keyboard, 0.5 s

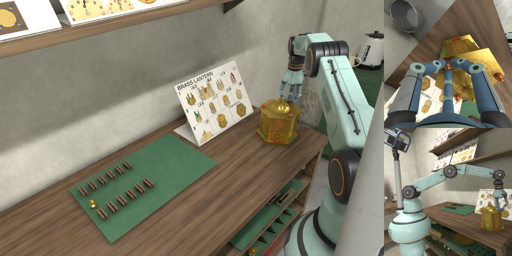R 426 620 1096, 1 100 0, -47 0 -88, 11, tips 0 -14 146, 12 7 146, -12 8 146. Base. Camera 1587, -3 57 82, 100 5 0

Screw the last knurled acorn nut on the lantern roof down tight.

> e62 x11
